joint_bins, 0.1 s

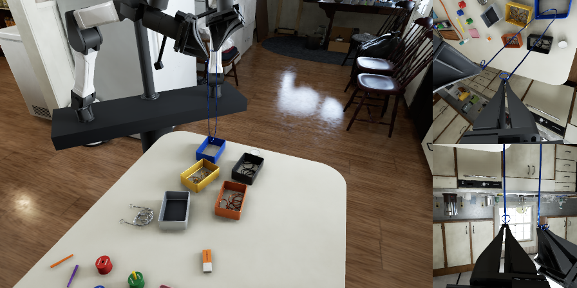R joints 41 22 53 35 73 0, 441 97 397, 49 80 -34, -83 55 11, 3. L joints 18 4 55 78 90 59, 397 154 405, 65 -20 -74, -45 68 -58, 3. Camera 1220 -210 679, -74 33 -59, 40 92 2

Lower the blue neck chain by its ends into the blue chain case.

128 128 128 128 128 128 5 128 128 128 128 128 128 4
